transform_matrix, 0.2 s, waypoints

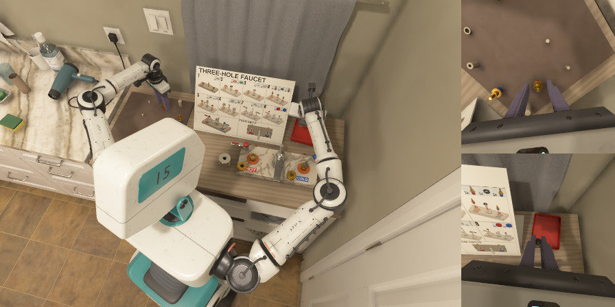R 699 -118 172, 49 14 -86, 26 -96 -1, 13. L 506 509 44, 0 0 -100, 20 98 0, 46. Base. Camera -54 -275 1115, 41 29 -86, 56 -83 -1
right matrix: 0.833 0.263 0.487 0.699 0.224 -0.965 0.138 -0.118 0.506 -0.006 -0.863 0.172; gripper: 0.013
left matrix: -0.980 0.199 -0.002 0.506 0.199 0.980 0.005 0.509 0.003 0.004 -1.000 0.044; gripper: 0.046
base: 0.000 0.000 0.000

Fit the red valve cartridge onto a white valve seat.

right matrix: 0.839 0.183 0.512 0.746 0.155 -0.983 0.098 -0.131 0.521 -0.003 -0.853 0.167; gripper: 0.000
left matrix: -0.980 0.198 -0.003 0.506 0.198 0.980 0.003 0.509 0.004 0.002 -1.000 0.044
